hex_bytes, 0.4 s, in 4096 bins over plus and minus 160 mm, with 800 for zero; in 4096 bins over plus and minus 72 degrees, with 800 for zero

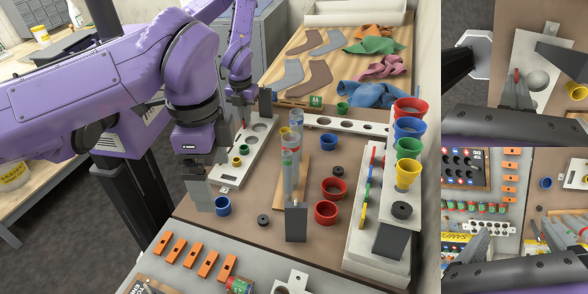R -66 326 324, 0 100 0, 20 0 98, 94. L -5 537 787, 0 100 1, 89 0 -45, 5. Base. Camera 583, -10 63 77, 99 16 0

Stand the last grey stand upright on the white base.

49A9C89B97FF7FD7D6AF680A80278D800800800D4F800800800
